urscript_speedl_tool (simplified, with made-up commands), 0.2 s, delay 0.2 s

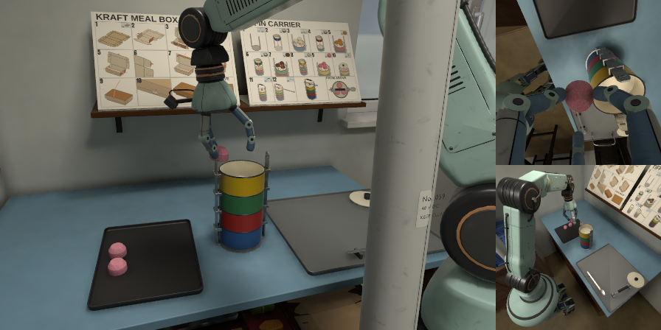R -53 244 714, 13 99 0, 43 -6 90, 64, tips 0 -26 146, 24 15 148, -56 32 147. Base. Camera 545, 1 37 93, 100 -3 0

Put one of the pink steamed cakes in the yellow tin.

speedl(in_tool([-0.033, 0.224, 0.014, 0.09, -0.05, 0.52]), a=5)
rq_move(147)
set_thumb([0.000, 0.000, 0.000])
set_index([0.000, 0.000, 0.000])
set_middle([0.000, 0.000, 0.000])
set_base([0.000, 0.000, 0.00])
